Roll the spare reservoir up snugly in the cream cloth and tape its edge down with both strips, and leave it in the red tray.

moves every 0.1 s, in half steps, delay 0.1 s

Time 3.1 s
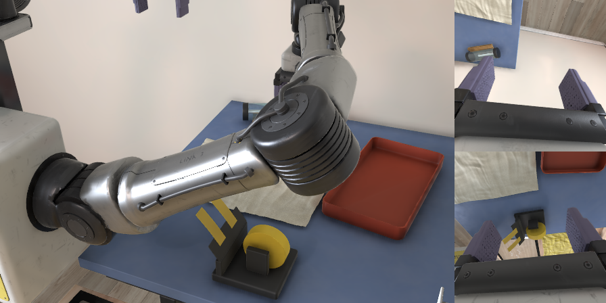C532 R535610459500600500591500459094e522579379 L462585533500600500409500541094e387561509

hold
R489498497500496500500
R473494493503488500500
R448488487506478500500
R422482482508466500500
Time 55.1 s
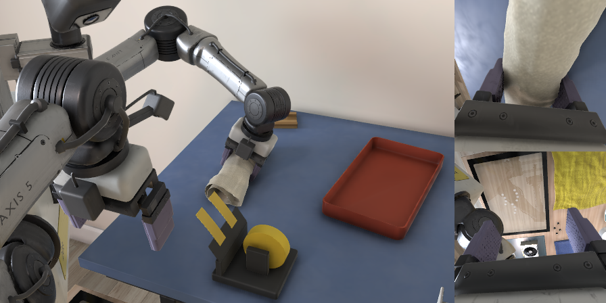C532 R469597364508598519592500461094e433578284 L502664494466593515585537463067e463600543

hold
hold
hold
L508480497
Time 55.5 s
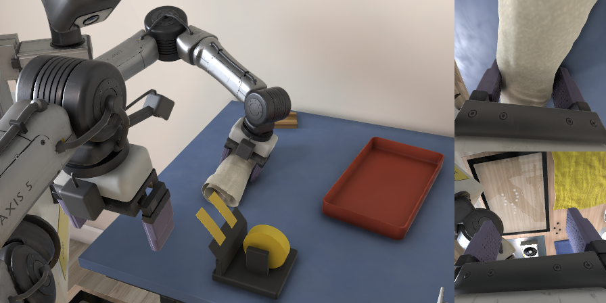C532 R469597364508598519592500461094e433578284 L502664494467593515585537463067e463600543

L510462496499500499466
L496448501493500487500
L472450514489500475500
L444464529483500460500e400488575
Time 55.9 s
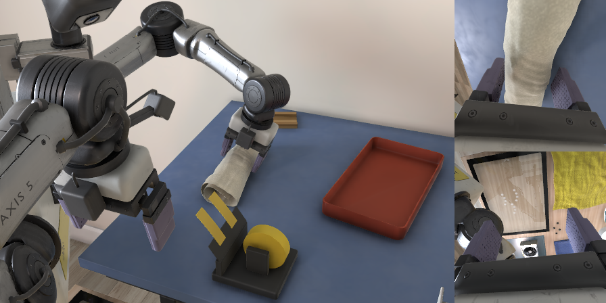C532 R469596363508598519592500461094e433578284 L503656493472595512587530462065e461598544

L427488534481500456500e377506587
L444520523486500466500e408522564
L477542506491500480500
L523528489
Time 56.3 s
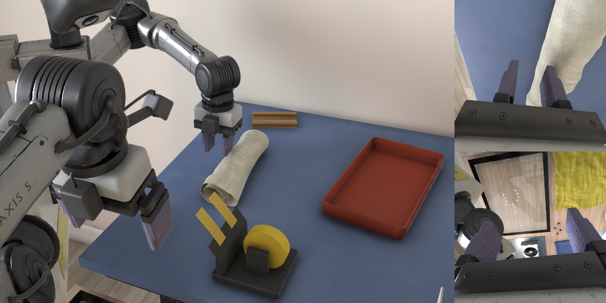C532 R468597364508598519592501461094e433578284 L490656499498600501592502460033e440598559

L551500477
L568488471
L572492470
L573500466e562492455
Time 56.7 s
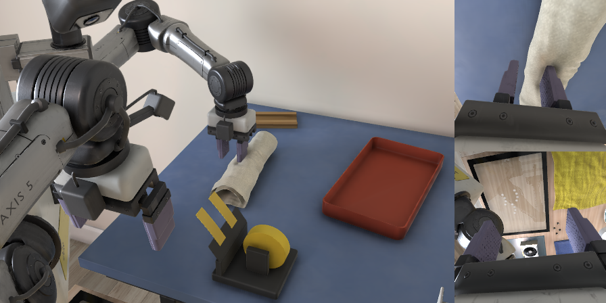C532 R469597364508598519592500461094e433578284 L503656494500600500592500460033e449599554

L575502464e562494452
L576502466e561500450
L572502467e554502452
L559500474e542504460
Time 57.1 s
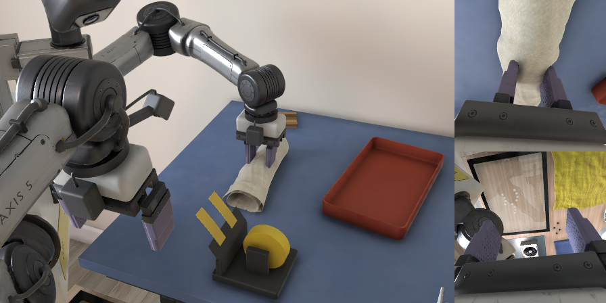C532 R469597364508598519592500461094e433578284 L518656487500600500592500460034e461598544

L541500481e530502470
L521488490499500499500e510496487
L503474497496500493488e492488503
L484468504490500479500
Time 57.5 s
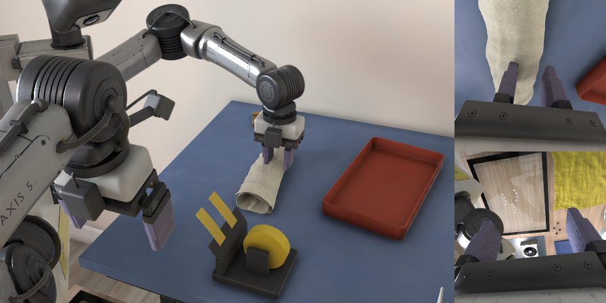C532 R469597364508598519592500461094e433578284 L524654484501600499592498460033e464598540

L472472509486500466500
L465478510483500458500
L462482510481500456500
L463484509480500455500
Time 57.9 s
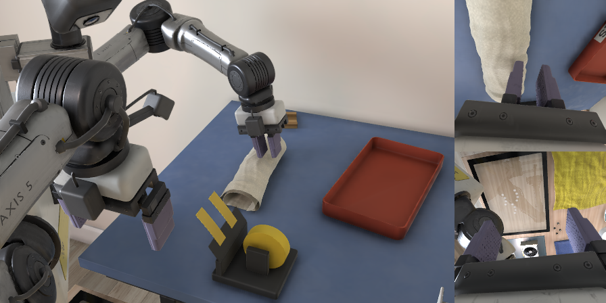C532 R469597364508598519592500461094e433578284 L517649486529595488587469462021e451598553

L466482509479500456500
L469484509481500462500
L473486507486500469500
L483492503491500480500
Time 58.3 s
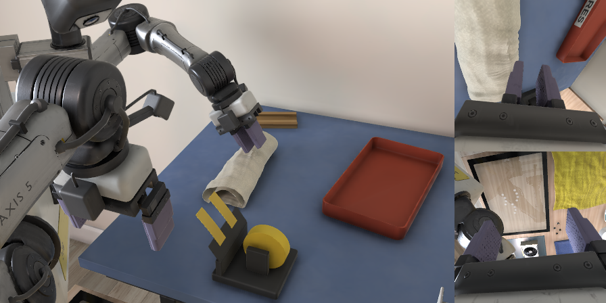C532 R469597364508598519592500461094e433578284 L511645488554581477574441468021e436604563

hold
hold
hold
hold
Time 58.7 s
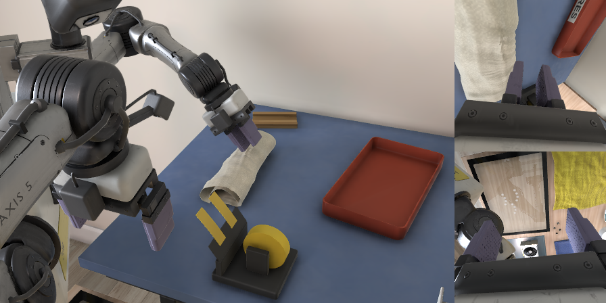C532 R469597364508598519592500461094e433578284 L510645488557579475572438469021e434605564

hold
hold
L486510509507500518500e504480493
L472518517517500537500e511470489
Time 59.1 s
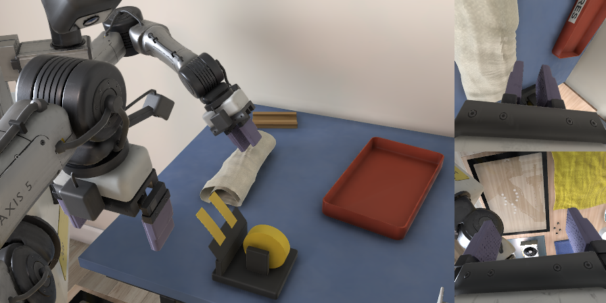C532 R469597364508598519592500461094e433578284 L509646488553582477575442468021e434604564

L459524527524500552500
L453528530527500561500
L451532530526500562500
L458534526523500556500
